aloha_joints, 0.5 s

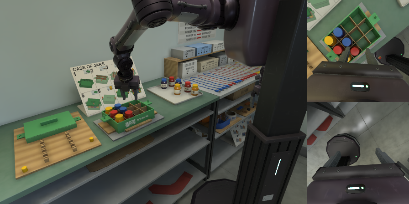R joints -32 -3 5 117 -2 -85 -4, 285 -245 804, 0 0 -100, 0 -100 0, 110. L joints 79 132 -108 116 -46 6 -123, 217 539 963, 33 -7 -94, -25 -97 -1, 49. Torso joints 830. Base. Camera -658 542 1349, 89 -12 -43, -15 -99 -4
[1.374, 2.303, -1.878, 2.021, -0.803, 0.107, -2.139, 0.44, -0.552, -0.051, 0.089, 2.037, -0.028, -1.484, -0.074, 1.00, 0.830, 0.000, 0.000, 0.000]

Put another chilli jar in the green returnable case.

[1.401, 2.152, -1.790, 2.218, -0.872, -0.061, -1.829, 0.50, -0.553, -0.050, 0.086, 2.037, -0.028, -1.484, -0.072, 1.00, 0.830, 0.000, 0.000, 0.000]
